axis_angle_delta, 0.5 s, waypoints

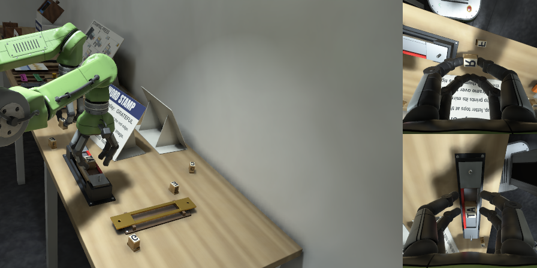R 343 -71 84, 0 0 -100, -98 18 0, 38, tips 18 -27 147, 18 27 147, -18 27 147, -18 -27 147. L 375 146 107, 0 1 -100, -7 100 1, 19, tips 18 18 146, 18 -17 146, -18 -4 146, -18 7 146. Base. Camera -80 -794 600, 69 59 -43, 70 -69 18

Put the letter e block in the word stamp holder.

right position: 7.2 -6.5 1.9; rotation: 0.00 0.00 1.00 42.5; gripper: 4.1; thumb: 0.0 -0.1 0.0; index: 0.0 0.1 0.0; middle: 0.0 0.1 0.0; ring: 0.0 -0.1 0.0
left position: -2.1 -12.7 1.2; rotation: -0.01 0.01 -1.00 57.9; gripper: 0.4; thumb: 0.0 -0.9 -0.3; index: 0.0 1.3 -0.5; middle: 0.0 1.4 -0.7; ring: 0.0 -1.4 -0.6
base: 0.0 0.0 0.0
